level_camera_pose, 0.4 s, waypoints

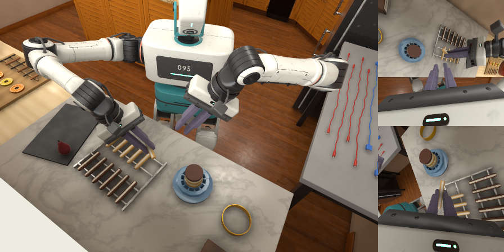R -104 615 406, 48 88 2, -81 45 -38, 14. L 8 494 398, -46 88 7, -87 -47 14, 17. Base. Camera 1618, 4 77 63, 100 -5 0
R474654352548588502419545462014 L502624350454588507413453514017 B500500500

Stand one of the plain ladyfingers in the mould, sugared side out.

R474650353560580497427556538010 L491623351453588507413453514017
